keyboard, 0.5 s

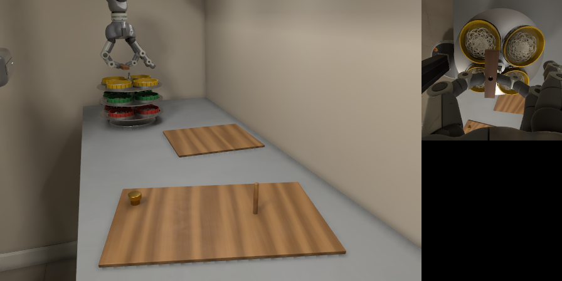R -349 204 1471, 0 100 0, 89 0 46, 20, tips 0 -25 158, 30 111 168, 0 18 160, -30 111 168. Base. Camera 434, 0 33 94, 100 1 0

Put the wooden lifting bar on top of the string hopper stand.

> d18 f20 w8 q1 x15
